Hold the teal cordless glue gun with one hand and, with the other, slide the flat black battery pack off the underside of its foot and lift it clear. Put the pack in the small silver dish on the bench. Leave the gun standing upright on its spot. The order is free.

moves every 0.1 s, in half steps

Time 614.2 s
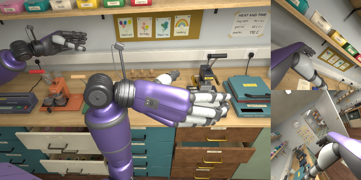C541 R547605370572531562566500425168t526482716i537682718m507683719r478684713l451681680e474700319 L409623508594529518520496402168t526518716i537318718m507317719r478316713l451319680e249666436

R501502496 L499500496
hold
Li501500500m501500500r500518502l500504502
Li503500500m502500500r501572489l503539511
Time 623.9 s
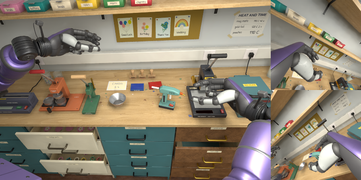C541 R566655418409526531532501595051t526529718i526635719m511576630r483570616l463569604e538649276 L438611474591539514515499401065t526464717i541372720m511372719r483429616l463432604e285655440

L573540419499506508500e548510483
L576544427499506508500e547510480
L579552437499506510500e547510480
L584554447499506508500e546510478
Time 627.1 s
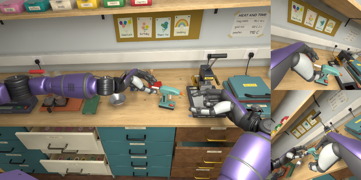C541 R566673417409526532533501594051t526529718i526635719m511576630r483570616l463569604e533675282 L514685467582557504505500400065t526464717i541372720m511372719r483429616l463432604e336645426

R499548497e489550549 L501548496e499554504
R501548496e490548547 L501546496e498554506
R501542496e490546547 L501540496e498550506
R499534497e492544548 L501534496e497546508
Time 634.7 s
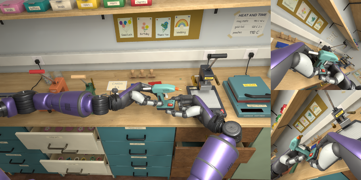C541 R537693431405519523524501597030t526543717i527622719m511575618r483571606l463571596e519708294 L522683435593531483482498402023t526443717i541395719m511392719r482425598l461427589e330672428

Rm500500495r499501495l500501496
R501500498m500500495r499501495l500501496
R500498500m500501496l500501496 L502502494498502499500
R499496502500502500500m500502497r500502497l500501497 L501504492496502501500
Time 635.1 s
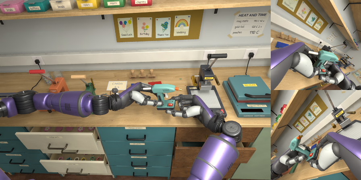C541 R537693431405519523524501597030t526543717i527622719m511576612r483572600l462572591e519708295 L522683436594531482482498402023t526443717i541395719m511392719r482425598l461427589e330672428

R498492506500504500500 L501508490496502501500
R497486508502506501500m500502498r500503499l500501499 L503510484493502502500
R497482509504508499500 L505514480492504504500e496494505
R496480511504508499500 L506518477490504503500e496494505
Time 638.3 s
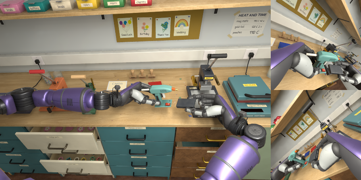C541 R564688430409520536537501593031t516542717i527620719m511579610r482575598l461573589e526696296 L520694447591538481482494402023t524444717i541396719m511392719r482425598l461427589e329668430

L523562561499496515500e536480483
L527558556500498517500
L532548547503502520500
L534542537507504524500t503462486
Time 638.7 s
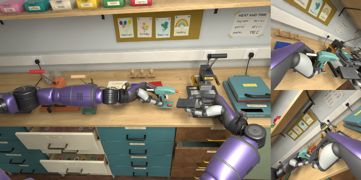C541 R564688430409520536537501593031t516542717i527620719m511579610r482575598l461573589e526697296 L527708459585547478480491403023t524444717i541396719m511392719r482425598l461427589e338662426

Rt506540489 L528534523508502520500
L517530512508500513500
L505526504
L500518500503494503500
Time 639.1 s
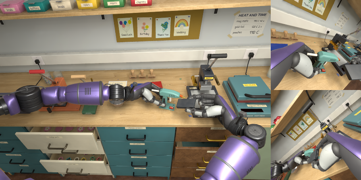C541 R564688429409520536537501593031t515542716i527620719m511579610r482575598l461573589e526696296 L531714462579555475476492403023t523444717i541396719m511393719r482425598l461427589e347658419

L496518499
hold
hold
hold
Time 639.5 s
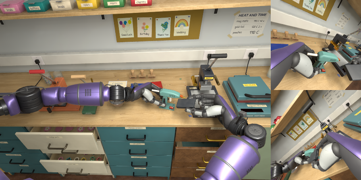C541 R564688429409520536537501593031t515542716i527620719m511579610r482575598l461573589e527696296 L531715463580556478478493403023t524444717i541396719m512393718r482425598l461427589e348658418

L498500495500500500500
hold
hold
Rt507539489
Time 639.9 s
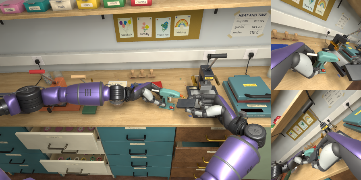C541 R564688430409520536537501593031t515542716i527620719m511579610r482575598l461573589e527696296 L531714463580556478478493403023t523444717i541396719m511392719r482425598l461427589e347658418

hold
hold
hold
L498500495t502462486
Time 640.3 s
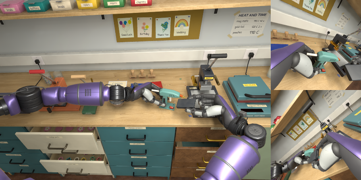C541 R564688429409520536537501593031t514542716i527620719m511579610r482575598l461573589e527696296 L531714463580556478478493403023t523444717i541396719m511392719r482425598l461427589e347658418

hold
Rr500500499 Lr500499500
Rr501500499l499500500 Lr501499500l499500500
Rt507539490 L496498494r501500499
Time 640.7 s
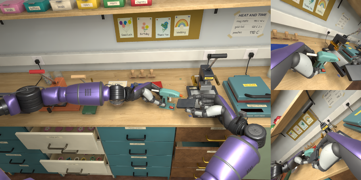C541 R564688430409520536537501593031t514542716i527620719m511579610r483575598l461573589e527696296 L531714463580556478478493403023t523444717i541396719m511392719r483424598l461427589e347658418

hold
Ri506462488l501500500 L498500495r500500499
Ll501500500
Rt509539490 Lr501500500l499500500
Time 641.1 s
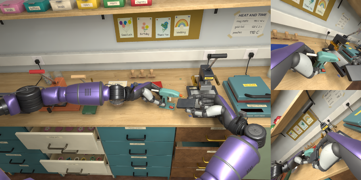C541 R564688430409520536537501593030t512543716i529620719m511579610r483575597l460574589e527696296 L531714463580556478478493403023t523444717i541396719m511392719r483424598l460427589e347658418

Ri503463488 Lr499500500l501500500
Lr499500500l500500501
Rt511539490 L498502493t501471491i498514495m499514495l501500500
Rl501500500 Lt500490497i499505498m500505498r501500500l499500500
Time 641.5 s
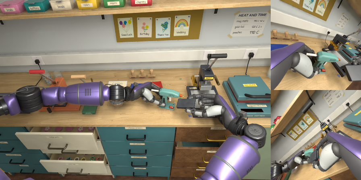C541 R564688430409520536537501593030t512543716i529620719m511579610r483575597l460574588e527696296 L531714463580556478478493403023t523444717i541396719m511392719r483425598l460427589e347658418

Lt500501500i500499500m500499500r502500500
Rr499501500l502500500 Lt500502500i500498500m500498500l499500500
Lt500503500i500497500m500497500
Lt500503500i500496500m500496500r499500500l501500500
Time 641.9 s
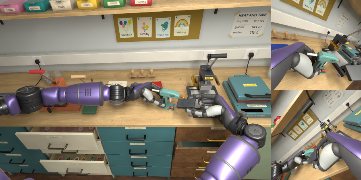C541 R564688430409520536537501593031t512543716i529620719m511579610r483576597l461574588e527696296 L531714463580556478478493403028t522447717i541394719m511390719r485424598l459427589e347658418

Lt502509500i500489500m500491500r499501503l501500502
Lt503507500m500493500r499504511l503504506
Lr499503508l503504511
Rt511539490 Lt502501500r499505508l502502506
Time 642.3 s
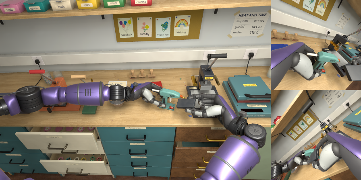C541 R564688430409520536537501593031t512543716i529620719m511579610r483576597l461574588e527696296 L531714463580556478478493403046t525455717i541383719m511382719r484428606l462431595e347658418

L496502494t501503500i501496500m500497500r499503506l501500503
L482500498502494501500t501512500i501488500m500488500l501500503
L466494501503488499500t501514500i500486500m500486500r500500504
L447478500505484498500i500489500r500499503
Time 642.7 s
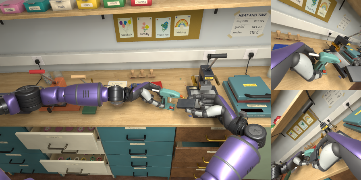C541 R564688429409519536537501593031t513543716i529620719m511579610r483576597l461574588e527696296 L528713464581556483483495402066t526464717i542372719m511371719r483431613l462431600e343659422

L437462499506484496500r500499503l500500503e441510547
L431454497506482496500e437506546
Rt511539490 L428454494504482495500e439508542
L420456487500482494500l501501501e432512542
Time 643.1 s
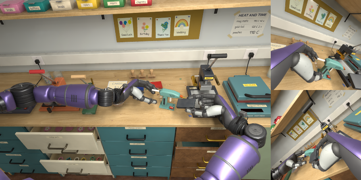C541 R564688429409519535536501593031t513542716i529620719m511579610r483576597l461574588e527696297 L512702466585552500500501400075t526469717i542367719m511367719r483430616l462431603e331661431

R497500497 L412456478499484491500l501501501e430516541
R475494493497504497500 L411464458498490493500e427518538
R450488491496508494500 L416474443498496493500e427522534
R430484488494510492500 L429480437500502494500e433520529
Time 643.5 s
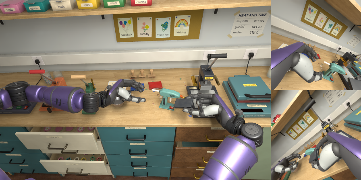C541 R559687429410523537539503592031t514542716i529620719m511579610r483576597l461574588e525701291 L492693459588547510512500401076t527469717i542367719m511367719r483430616l463432604e317664439

R422482487495512490500 L439488438499504496500e438520525
R415482489493512489500 L443490440499506497500e439534517
R405480488493510491500 L434488434499506496500e432562508
R395476486493508491500 L423486429499506496500e427558508
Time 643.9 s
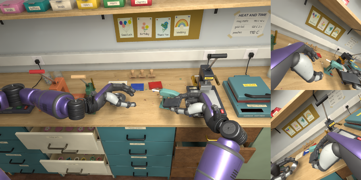C541 R541683428417534544548505587031t514542716i529620719m511579610r483576597l461574588e521710274 L478689446590544509510500400076t527469717i542367719m511367719r483430616l463432604e307671442

R389478489493510489500 L414488432500504494500e421540515
R391482498493510489500 L412488437500504494500e413526518
R389490508491508490500 L407492444500506494500e404538513
R390494519491508490500 L403490451500506494500e396564502
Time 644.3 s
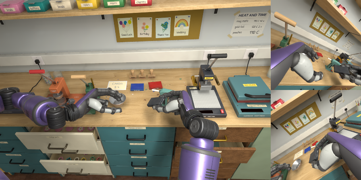C541 R517680429426545550558506581031t515542716i529620719m511579610r483576597l461574588e520712263 L458685433592539508508500400076t527469717i542367719m511367719r483430616l463432604e293678443

R393502528491508488500e497502550 L397494460499506496500e386558500
R396506536491508488500e492506571 L396494466499506496500e379532506
R402512544493508489500 L393494473499506496500e369512511
R406520552493508489500 L391498479499504496500e363508509
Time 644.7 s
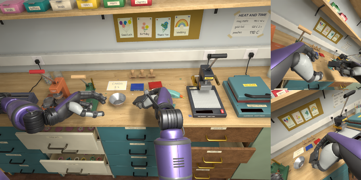C541 R495682437435556552566506575031t515542716i529620719m511579610r483576597l461574588e519713270 L435683426593536505506500400076t527469717i542367719m511367719r483430616l463432604e273686444

R411524560493508491500 L393498479499504496500e356504505
R416526564493508491500 L399498480501506496500e358498499
R417530566493508491500 L417498484e372496496
R419532567493508489500 L441500486501504498500e398510483
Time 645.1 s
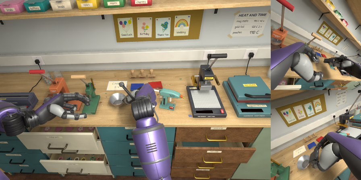C541 R477688451444564553571506570031t515542716i529620719m511579610r483576597l461574588e514716290 L413682423594533503503500400076t527469717i542367719m511367719r483430616l463432604e251687444

R419530569493510489500 L474500491e431512484
R423530564493510491500 L494504494
R437526552494508492500
R458520536498504495500
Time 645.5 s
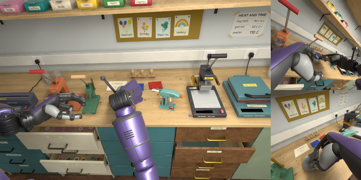C541 R461694466453571553577504564031t515542717i529620719m511579610r483576597l461574588e504717310 L409682422594533502502500400076t527469717i542367719m511367719r483430616l463432604e246689442

R480510514 L504500495500500500500
R497504501500500500500
hold
R503502497
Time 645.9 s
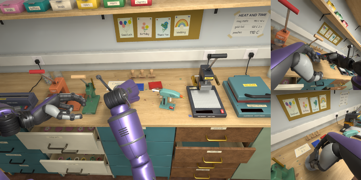C541 R459695468454572553578503563031t515542717i529620719m511579610r483576597l461574588e501717313 L410682422595533502502500400076t527469717i542367719m511367719r483430616l463432604e246689442

hold
hold
L503502497
R503500497
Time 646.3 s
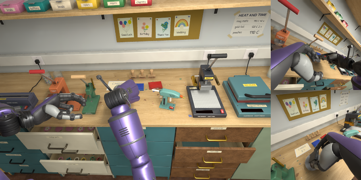C541 R459696468454571552577504563031t515542717i529620719m511579610r483576597l461574588e501717313 L410682422595533502502500400076t527469717i542367719m511367719r483430616l463432604e246689442

hold
hold
R503512497
R503524497
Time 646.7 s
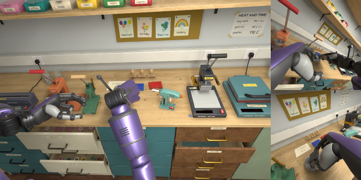C541 R459696468454572552577503563031t515542717i529620719m511579610r483576597l461574588e501718313 L410682422595533502502500400076t527469717i542367719m511367719r483430616l463432604e246689442

R503534497
R504538495502500501500
R502538494
R501532496
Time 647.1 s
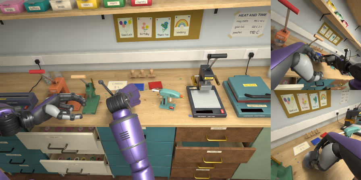C541 R459703468454572552577503564031t515542717i529620719m511579610r483576597l461574588e500721308 L410682422595533502502500400076t527469717i542367719m511367719r483430616l463432604e246689442

R501524496
R501520496
hold
hold
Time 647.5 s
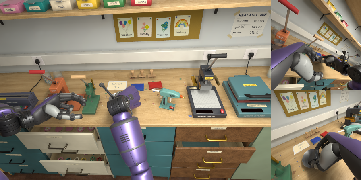C541 R459707468453571553577503564032t518542717i529620719m511579610r483576597l461574588e499723306 L410682422595533502502500400076t527469717i542367719m511367719r483430616l463432604e246689442

R501508498
hold
R501500496500500500500
hold
